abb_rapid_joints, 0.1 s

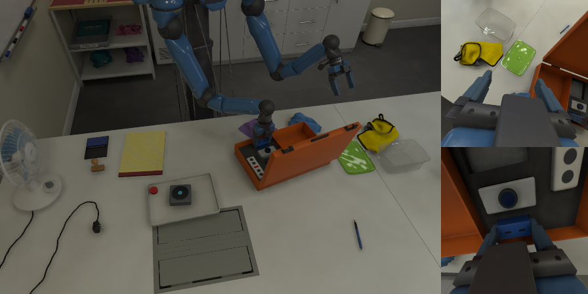R joints -32 20 86 0 -107 39, 483 37 60, 0 0 -100, -12 -99 0, 65. L joints 30 24 119 17 -105 -16, 572 425 295, 64 4 -77, 6 -100 0, 94. Torso joints 642. Base. Camera 1293 -676 1182, -58 34 -74, 51 86 0
T_ROB_R: MoveAbsJ [-32.1,20.3,86.2,-0.2,-106.6,39.0], vmax, fine, tool0;
T_ROB_R: g_MoveTo 65.1;
T_ROB_L: MoveAbsJ [30.0,23.6,118.6,17.4,-104.8,-16.3], vmax, fine, tool0;
T_ROB_L: g_MoveTo 94.0;
Set_torso [642.0];
Set_base [0.0,0.0,0.0];

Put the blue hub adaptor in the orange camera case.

T_ROB_R: MoveAbsJ [-32.2,20.2,85.6,-0.2,-105.9,39.0], vmax, fine, tool0;
T_ROB_R: g_MoveTo 58.5;
